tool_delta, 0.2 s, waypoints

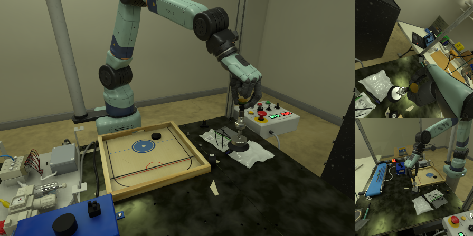R 191 243 569, 1 100 -1, 80 -1 -60, 17, tips 16 29 124, 24 60 125, 6 61 125, -10 41 58, -22 40 52. Camera 470, 0 46 89, 100 1 0

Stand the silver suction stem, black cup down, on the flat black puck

R491433498501500500486t501516495i499491497m500491496r500501499l500500500
